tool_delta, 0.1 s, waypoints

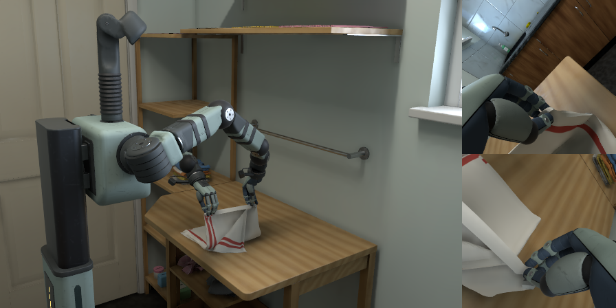R 85 602 1585, 16 96 -23, -42 28 86, 0, tips 14 37 103, 19 47 105, 3 45 104, -10 42 102. L -76 599 1485, 15 96 -23, -60 27 75, 0, tips 14 -38 101, 18 -51 105, 3 -48 104, -11 -45 103. Base. Camera 726, 0 25 97, 100 -1 0

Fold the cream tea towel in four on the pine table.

R512471508500500500500t501517492i498488495m500496498r500500500 L517475507500500500500t501487494i499512496m501504498r500500500 B513524500
